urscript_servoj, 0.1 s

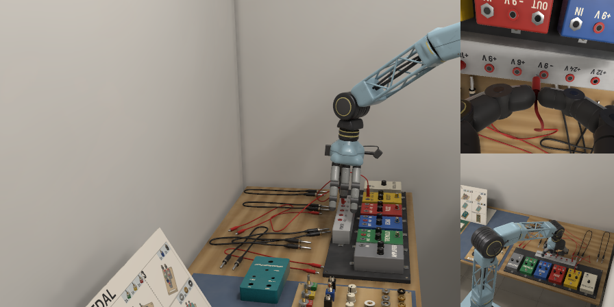R joints 8 17 -10 108 8 51 -127, 645 -159 104, 9 3 -100, -25 97 1, 2, tips 0 -15 159, 30 95 176, 0 11 161, -30 96 176. Torso joints 320. Base. Camera 241 1500 722, 41 -87 -27, -91 -41 -5
servoj([0.1415, 0.2905, -0.1771, 1.8894, 0.1364, 0.8984, -2.2103])
rq_move(252)
set_thumb([0.000, -0.015, 0.159])
set_index([0.030, 0.095, 0.176])
set_middle([0.000, 0.011, 0.161])
set_ring([-0.030, 0.096, 0.176])
set_torso([0.320])
set_base([0.000, 0.000, 0.0000])

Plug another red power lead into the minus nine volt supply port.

servoj([0.1407, 0.2837, -0.1754, 1.8996, 0.1391, 0.8866, -2.2107])
rq_move(255)
set_thumb([0.000, 0.001, 0.148])
set_index([0.030, 0.096, 0.176])
set_middle([0.000, -0.014, 0.144])
